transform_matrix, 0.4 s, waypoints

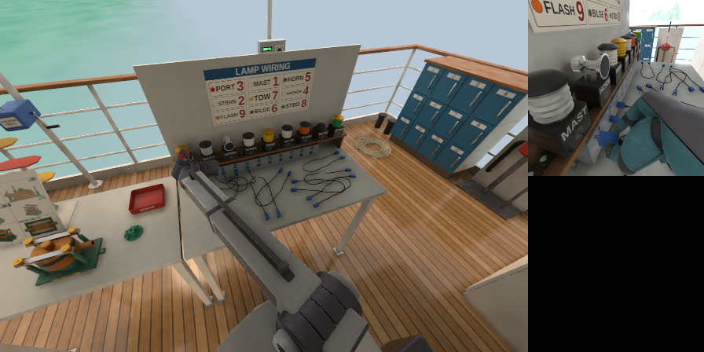R 810 53 155, 63 -7 -78, -10 -99 0, 0, tips 15 37 121, 16 61 122, 7 33 70, -8 29 64, -17 31 57. Base. Camera 27 136 836, 64 -31 -71, -44 -90 0
matrix: 0.773 -0.101 0.626 0.810 -0.076 -0.995 -0.067 0.053 0.629 0.004 -0.777 0.155; gripper: 0.000; thumb: 0.015 0.037 0.121; index: 0.016 0.061 0.122; middle: 0.007 0.033 0.070; ring: -0.008 0.029 0.064; little: -0.017 0.031 0.057
base: 0.000 0.000 0.000

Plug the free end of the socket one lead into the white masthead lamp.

matrix: 0.760 -0.148 0.633 0.817 -0.110 -0.989 -0.099 0.053 0.641 0.006 -0.768 0.154; thumb: 0.021 0.072 0.100; index: 0.024 0.024 0.103; middle: 0.007 0.032 0.070
